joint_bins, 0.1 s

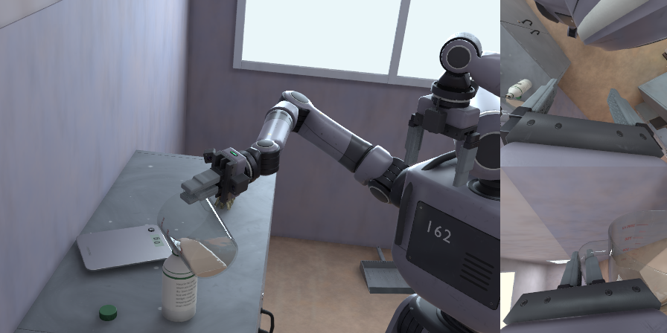R joints -37 116 45 112 24 -33 -11, 589 -321 348, 99 11 -8, -5 -18 -98, 14. L joints 161 -2 -110 61 -18 110 -117, 279 -9 453, 0 0 -100, 0 100 0, 94. Torso joints 366. Camera 1205 535 894, -60 -68 -42, -77 64 8

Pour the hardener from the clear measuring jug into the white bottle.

128 127 128 128 128 128 129 0 128 128 128 128 128 128 128 255 128
